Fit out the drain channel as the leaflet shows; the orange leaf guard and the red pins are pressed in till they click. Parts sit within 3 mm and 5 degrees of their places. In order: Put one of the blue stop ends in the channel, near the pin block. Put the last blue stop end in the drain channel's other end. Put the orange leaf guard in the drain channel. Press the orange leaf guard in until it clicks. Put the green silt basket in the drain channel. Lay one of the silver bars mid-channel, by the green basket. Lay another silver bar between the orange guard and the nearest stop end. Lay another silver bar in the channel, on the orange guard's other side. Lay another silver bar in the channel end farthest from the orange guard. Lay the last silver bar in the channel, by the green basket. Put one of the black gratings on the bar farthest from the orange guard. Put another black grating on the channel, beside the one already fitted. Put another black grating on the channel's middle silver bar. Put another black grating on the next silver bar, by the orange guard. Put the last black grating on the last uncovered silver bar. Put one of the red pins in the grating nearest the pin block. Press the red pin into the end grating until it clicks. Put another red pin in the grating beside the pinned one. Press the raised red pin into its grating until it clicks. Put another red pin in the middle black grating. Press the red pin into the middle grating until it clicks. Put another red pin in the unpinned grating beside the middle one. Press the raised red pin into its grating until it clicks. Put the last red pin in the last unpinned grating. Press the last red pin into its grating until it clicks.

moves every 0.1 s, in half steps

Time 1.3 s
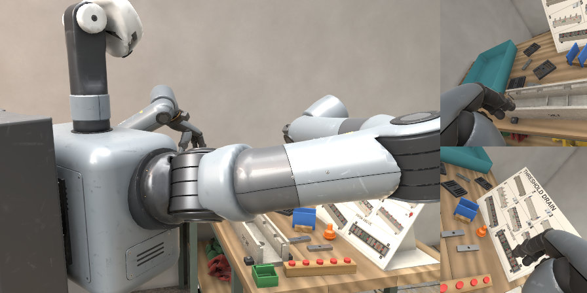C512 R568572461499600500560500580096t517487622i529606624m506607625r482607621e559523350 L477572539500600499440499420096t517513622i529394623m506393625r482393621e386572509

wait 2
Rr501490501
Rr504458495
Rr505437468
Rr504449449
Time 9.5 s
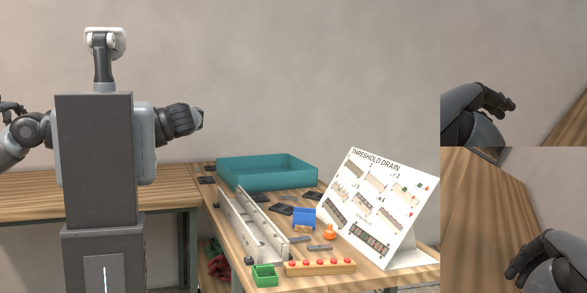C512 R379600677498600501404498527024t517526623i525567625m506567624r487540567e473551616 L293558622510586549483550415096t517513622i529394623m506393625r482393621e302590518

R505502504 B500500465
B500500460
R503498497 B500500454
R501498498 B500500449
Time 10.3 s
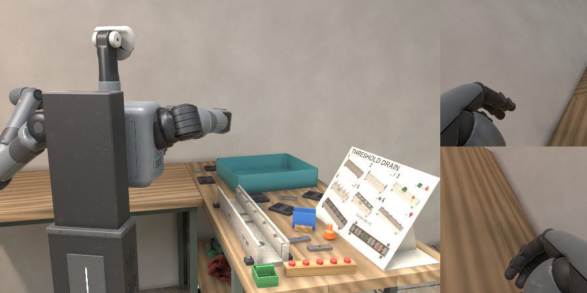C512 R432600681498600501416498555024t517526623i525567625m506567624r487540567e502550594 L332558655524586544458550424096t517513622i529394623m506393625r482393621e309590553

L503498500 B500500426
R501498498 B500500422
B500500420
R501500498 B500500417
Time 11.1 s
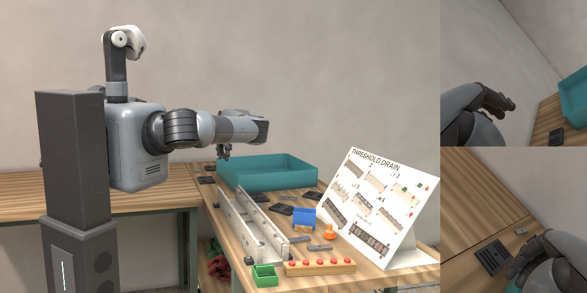C512 R509600654499600502452498588024t517526623i525567625m506567624r487540567e530550544 L410558678542587527427550453096t517513622i529394623m506393625r482393621e340590599

B500500418
B500500419
B500500422
B500500426
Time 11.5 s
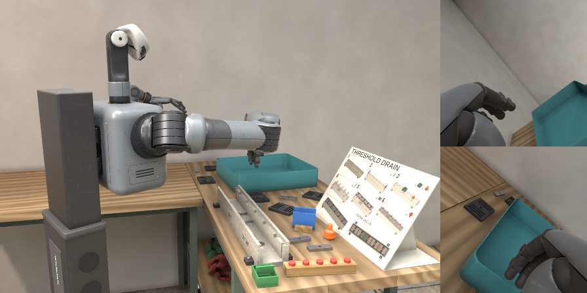C512 R541600627499600502475498597024t517526623i525567625m506567624r487540567e534550516 L450558675547587516418550472096t517513622i529394623m506393625r482393621e363590615

B500500429
B500500433
B500500438
B500500442
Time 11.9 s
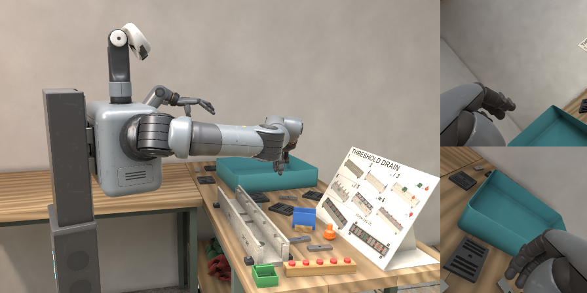C512 R561600599500600502495498600024t517526623i525567625m506567624r487540567e532550491 L483558665550587506414550489096t517513622i529394623m506393625r482393621e385590624

R499500502 L497500500 B500500448
B500500454
B500500461
R499498502 B500500467
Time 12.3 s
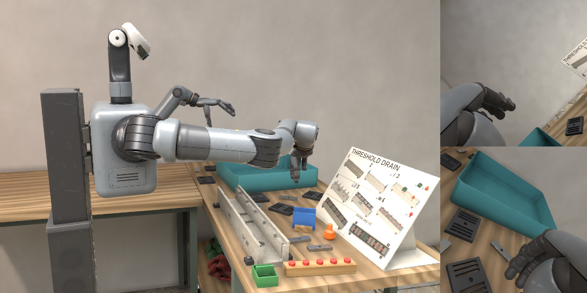C512 R572600577500600502510498599024t517526623i525567625m506567624r487540567e527550475 L504558653550587499413550502096t517513622i529394623m506393625r482393621e402590627

R499498502 B500500474
L497500500 B500500481
R499500502 B500500487
R497500503 L497500503
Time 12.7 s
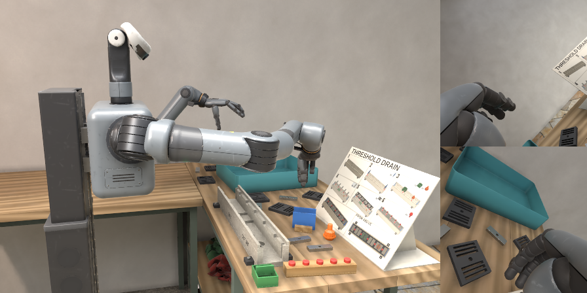C512 R576600568500600502516498599024t517526623i525567625m506567624r487540567e525550468 L512558648550587496414550508096t517513622i529394623m506393625r482393621e409590628

hold
hold
hold
hold
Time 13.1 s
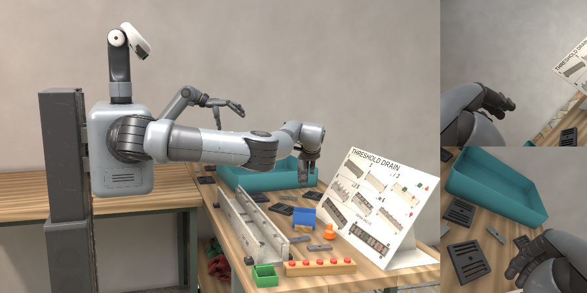C512 R576600568500600502516498599024t517526623i525567625m506567624r487540567e525550468 L512558648550586495414550508096t517513622i529394623m506393625r482393621e409590628

hold
R502516486500502500500
R503536471500504500500
R505556470500504500500
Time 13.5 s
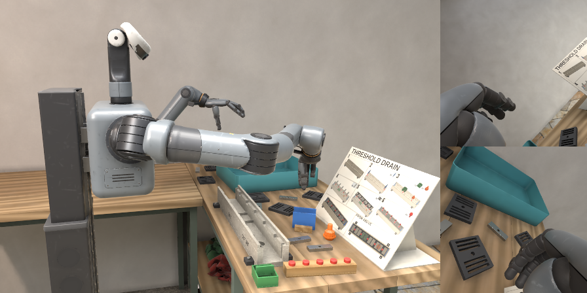C512 R576604565500600502518498598024t517526623i525567625m506567624r487540567e525552465 L512558648550586495414550508096t517513622i529394623m506393625r482393621e409590628

R505564475500504500500
R502556486
R501538496
R500520500
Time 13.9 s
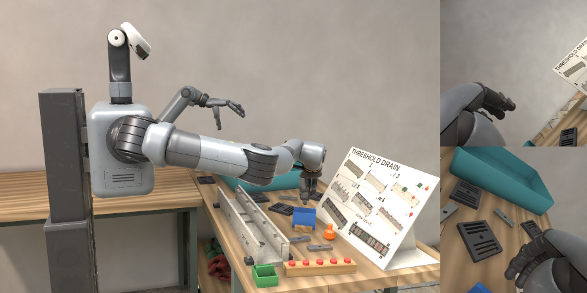C512 R577615562500600502520498598024t517526623i525567625m506567624r487540567e523557464 L512558648550586496414550508096t517513622i529394623m506393625r482393621e409590628

hold
hold
hold
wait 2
R500504497
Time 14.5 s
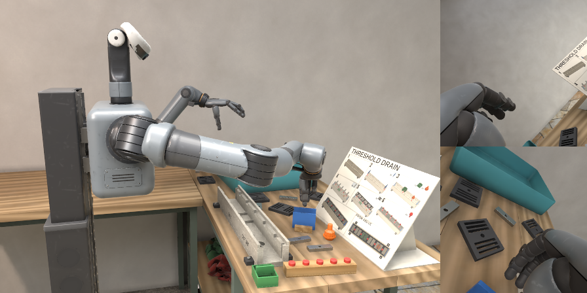C512 R577616562501600502520498598024t517526623i525567625m506567624r487540567e523557464 L512558648550586495414550508096t517513622i529394623m506393625r482393621e409590628

R501508496
R501510496
R501510498
R501512498
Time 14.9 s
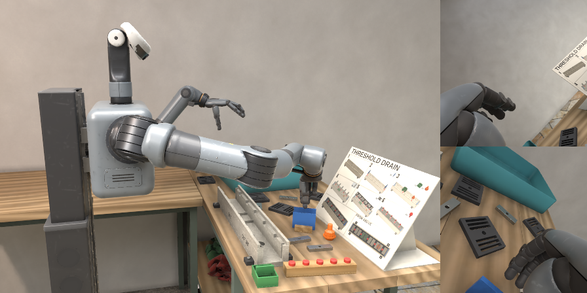C512 R577618561501600502520498598024t517526623i525567625m506567624r487540567e523558464 L512558648550586496414550508096t517513622i529394623m506393625r482393621e409590628

R498512499
R498510499
R500510500
R500510500
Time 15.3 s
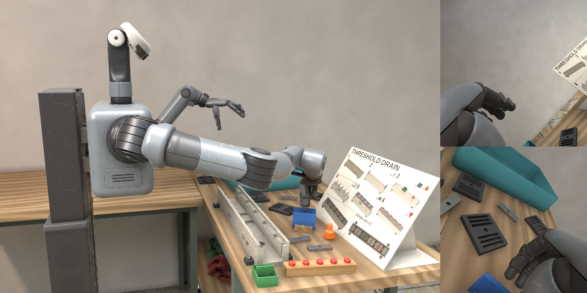C512 R577621561501600502520498598024t517526623i525567625m506567624r487540567e523560464 L512558648550586496414550508096t517513622i529394623m506393625r482393621e409590628

R500510500
R500512500
R500512500
R500510500
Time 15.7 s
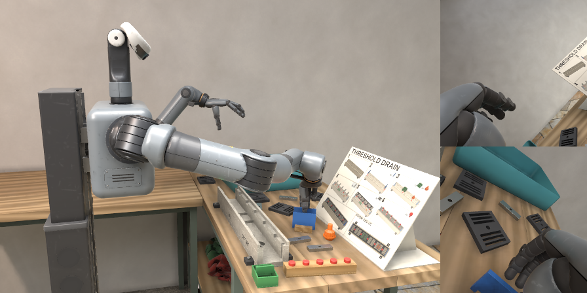C512 R577623561500600502520498598024t517526623i525567625m506567624r487540567e523561465 L512558648550586495414550508096t517513622i529394623m506393625r482393621e409590628

R500508500e500498500
R500506500e500496500
hold
hold
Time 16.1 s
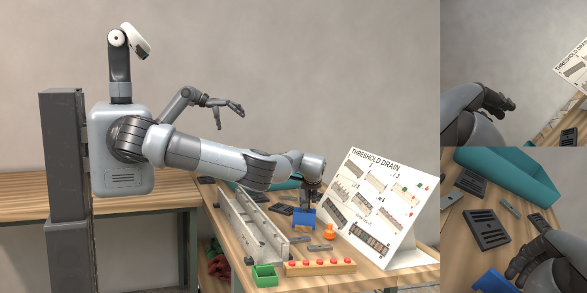C512 R577625561501600502520498598024t517526623i525567625m506567624r487540567e523561465 L512558648550586496414550508096t517513622i529394623m506393625r482393621e409590628

R498500499
Rt500503500i500497500m500498500
Rt500505500i500495500m500495500
Rt500505500i500495500
Rt500504500i499495500m500495500
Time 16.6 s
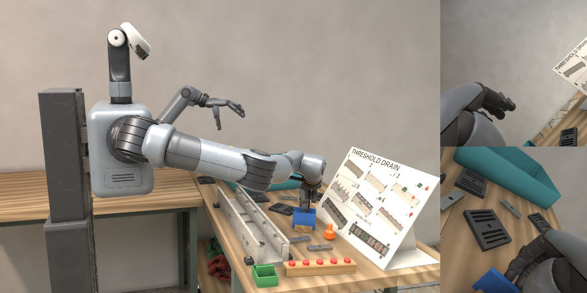C512 R577625561501600502520498598016t517530623i525563625m506563624r487540567e523561465 L512558648550586495414550508096t517513622i529394623m506393625r482393621e409590628

Rt500504500i499495500m500495500
Rt500504500i499495500m500495500
Rt500504500i499494500m500495500
Rt500504500i499494500m500495500
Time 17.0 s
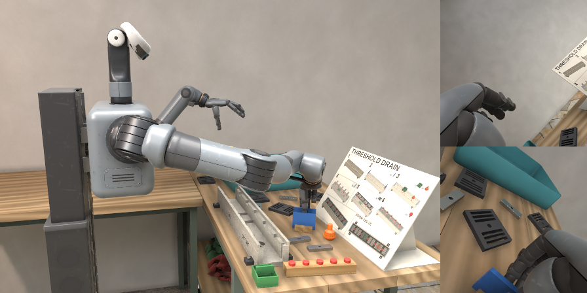C512 R577625561501600502520498598006t517535623i524557625m506557625r487540567e523561465 L512558648550586495414550508096t517513622i529394623m506393625r482393621e409590628

Rt500504500i499494500m500495500
Rt500503499i500497499m500499499
Rt501510496i500495497m500497497r500500498
Rt502517493i499492496m500494496r500500497
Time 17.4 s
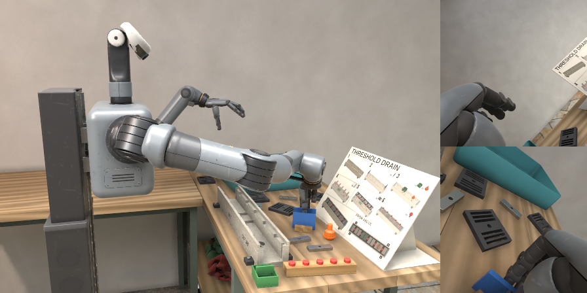C512 R577625561501600502520498598003t517536624i524555625m506554624r487540566e523561465 L512558648550586495414550508096t517513622i529394623m506393625r482393621e409590628

R501498498t502518493i499491496
R500486500i499490496m500493497r500500497
R500474500r500500497
R500462500r500500497
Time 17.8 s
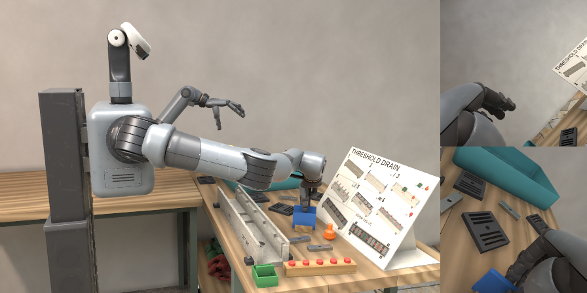C512 R577622561501600502520498598001t516537623i524555625m506554624r487540562e523560464 L512558648550586495414550508096t517513622i529394623m506393625r482393621e409590628

R498450499r500500497
R494424492500498500500
R488404477500496500500r500501497e504452459
R469412447500490500500
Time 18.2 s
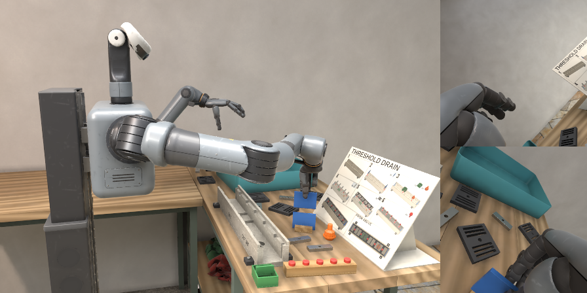C512 R576607558501600502518498598001t516537623i524555625m506554624r487541559e524553459 L512558648550586495414550508096t517513622i529394623m506393625r482393621e409590628

R452432417500482500500
R442464398500478503500r500501499
R439488390500478503500
R437500389499478502500
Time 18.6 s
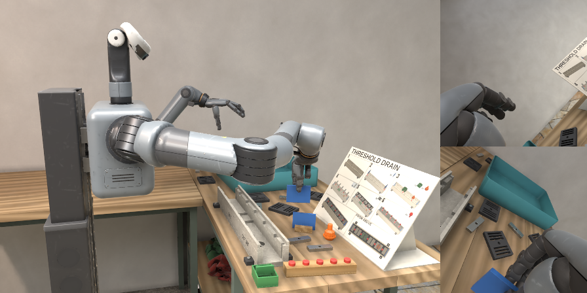C512 R566597541501600503506497600001t516537623i524555625m506554624r487542557e519548437 L512558648550586495414550508096t517513622i529394623m506393625r482393621e409590628

R437502389499476502500
R436500387499476502500e439476408
R436500387499476502500e435466419
R436500390500476503500e429460426
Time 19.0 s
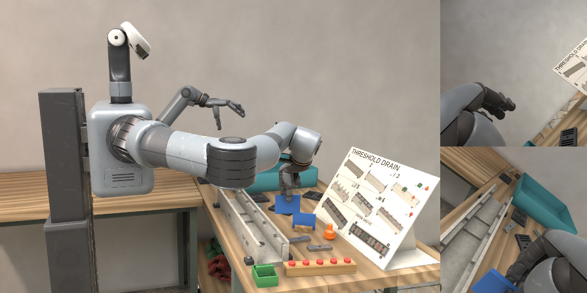C512 R551597513501600503487498599001t516537623i524555625m506554624r487542557e505543416 L512558648550586495414550508096t517513622i529394623m506393625r482393621e409590628

R439502393499478504500
R447510405497480503500
R457518427499484502500
R474528454499490502500
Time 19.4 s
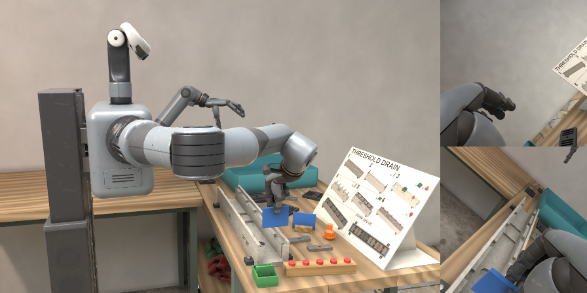C512 R539599493501600503473498596001t516537623i524555625m506554624r487542557e491535405 L512558648550586495414550508096t517513622i529394623m506393625r482393621e409590628

R488532480
R497522495499498502500
hold
hold
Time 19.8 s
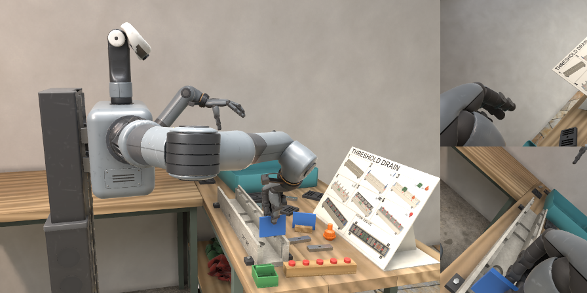C512 R538603491500600502471498596001t516537623i524555625m506554624r487542557e490535404 L512558648550587495414550508096t517513622i529394623m506393625r482393621e409590628

R500500500
hold
R500504500502502501500
R500510500
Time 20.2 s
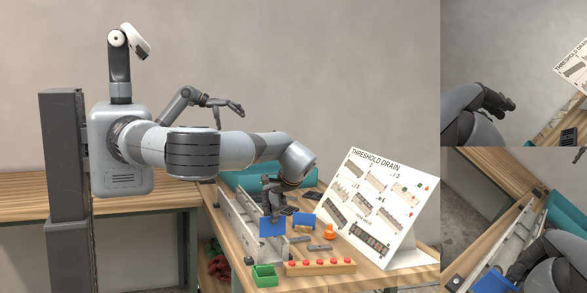C512 R538603491500600502471498596001t516537623i524555625m506554624r487542557e490536404 L512558648550586496414550508096t517513622i529394623m506393625r482393621e409590628

R501512498503504500500
R501510498503504500500
R498510499503502500500
R500510500
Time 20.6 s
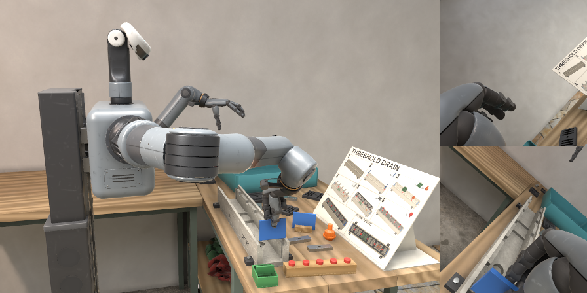C512 R538606491500600504473496596001t516537623i524555625m506554624r487542557e489536404 L512558648550586496414550508096t517513622i529394623m506393625r482393621e409590628

R500510500
R500510500t503516495r500501499
R500510500
R500510500
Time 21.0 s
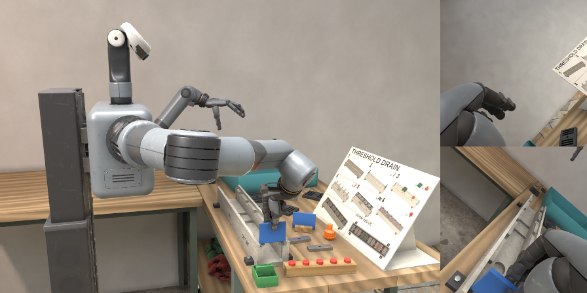C512 R538608491500600504473496596001t517537623i524555625m506554624r486543556e490537404 L512558648550586495414550508096t517513622i529394623m506393625r482393621e409590628

R500510500
R500512500
R500512500
R500510500
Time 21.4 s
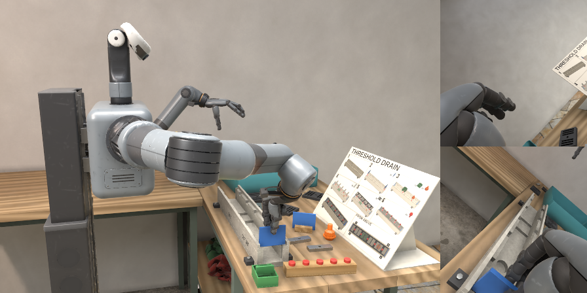C512 R538611491500600504473496596001t517537623i524555625m506554624r486543556e490538404 L512558648550586495414550508096t517513622i529394623m506393625r482393621e409590628

R500510500
R500510500
R499510502
R497510500
